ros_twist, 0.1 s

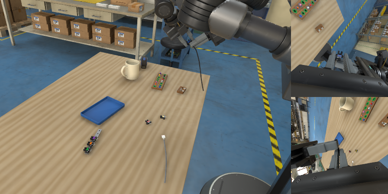R 498 52 306, 68 35 -64, -39 -57 -72, 4. L 526 41 314, -39 -57 -72, -56 -47 68, 25. Camera 281 974 616, 35 -77 -54, -89 -46 8

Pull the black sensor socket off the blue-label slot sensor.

right_twist: {linear: {x: -0.047, y: 0.046, z: -0.012}, angular: {x: 0.00, y: 0.00, z: 0.00}}
right_gripper: {position: 0.000}
left_twist: {linear: {x: 0.000, y: 0.000, z: 0.000}, angular: {x: 0.00, y: 0.00, z: 0.00}}
left_gripper: {position: 0.000}
